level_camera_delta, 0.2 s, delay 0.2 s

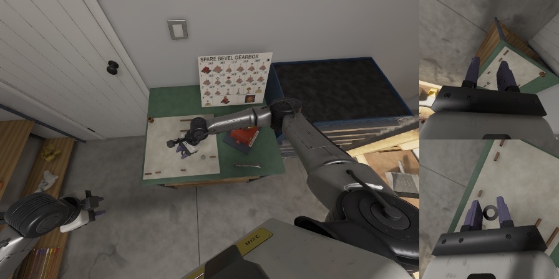R -131 650 193, -51 79 -35, -63 -6 77, 31. L -386 530 -38, 0 100 0, -44 0 90, 36. Base. Head -28 68. Camera 1628, 0 93 37, 100 0 0

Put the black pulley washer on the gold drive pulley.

R588464544495481503490 L500500500500500500500 B500500500 E501500
